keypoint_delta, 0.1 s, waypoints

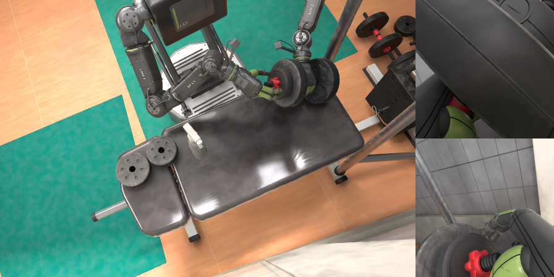R 122 1057 546, 80 55 24, 36 -13 -92, 69, tips 15 5 124, 24 89 125, 6 89 126, -10 40 66, -22 39 59. L 210 1180 535, -27 73 -63, -27 56 78, 19, tips 8 -4 126, 21 -38 68, 6 -39 69, -8 -27 67, -19 -30 67. Base. Camera 1268, -9 95 31, 100 10 0

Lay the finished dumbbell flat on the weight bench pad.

R479487493497502504501499496t500500500i500501500m499500500r500500499l500500499 L482500496525510507517516511t500498500i501498495m500499497r499501499l503500498 B499500500
